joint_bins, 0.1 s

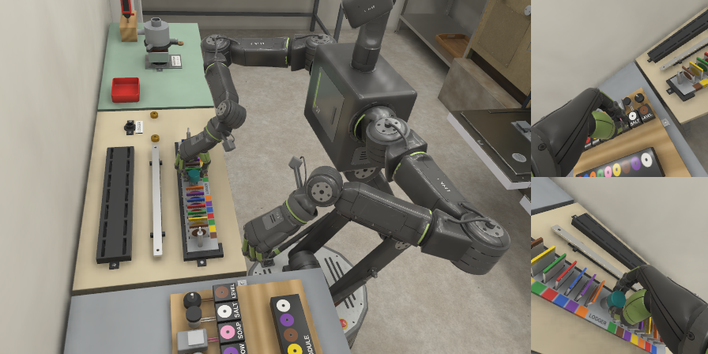R joints 83 26 -96 115 -137 89 -83, 458 -39 85, 0 0 -100, 100 -8 0, 26, tips 15 25 124, 23 65 126, 6 66 125, -10 43 56, -22 42 51. L joints 74 95 -63 132 -105 67 -140, 382 364 206, 1 0 -100, -100 0 -1, 0, tips 15 -42 124, 24 -50 125, 6 -50 125, -10 -42 60, -22 -40 55. Torso joints 443. Base. Camera 594 897 947, -27 -69 -67, -96 28 9

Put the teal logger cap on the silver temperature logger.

128 128 128 128 128 128 128 28 128 128 128 128 128 128 128 128 128 128 128 128 128 128 128 128 128 128 128 128 128 128 0 128 128 128 128 128 128 128 128 128 128 128 128 128 128 128 128 128 128 128
